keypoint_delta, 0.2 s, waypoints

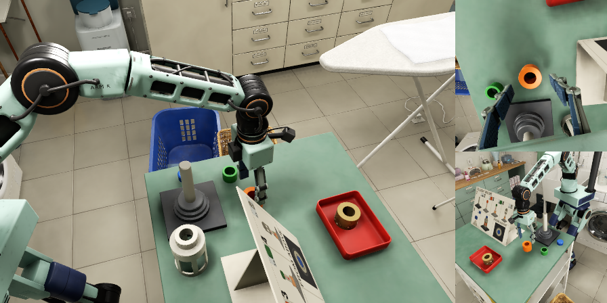R 42 715 556, 2 100 2, 39 1 -92, 80. Camera 1652, -2 73 69, 100 2 0

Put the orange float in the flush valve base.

R499501500498500499499500500
